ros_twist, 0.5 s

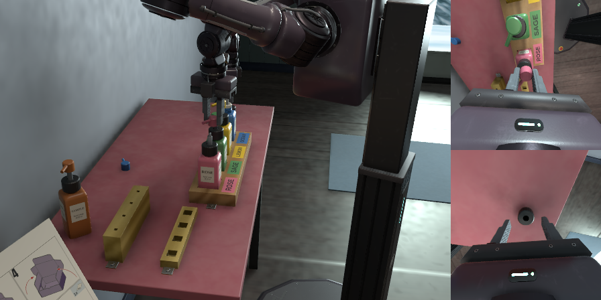R 564 -371 70, 0 0 -100, 58 -81 0, 66. L 323 166 225, 0 0 -100, -99 -10 0, 25. Base. Camera -301 1251 762, 43 -79 -45, -88 -48 1

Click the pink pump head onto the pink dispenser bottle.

right_twist: {linear: {x: 0.000, y: 0.000, z: 0.000}, angular: {x: 0.00, y: 0.00, z: 0.00}}
right_gripper: {position: 0.066}
left_twist: {linear: {x: 0.002, y: 0.003, z: -0.001}, angular: {x: 0.00, y: 0.00, z: 0.00}}
left_gripper: {position: 0.014}
cmd_vel: {linear: {x: 0.000, y: 0.000}, angular: {z: 0.000}}
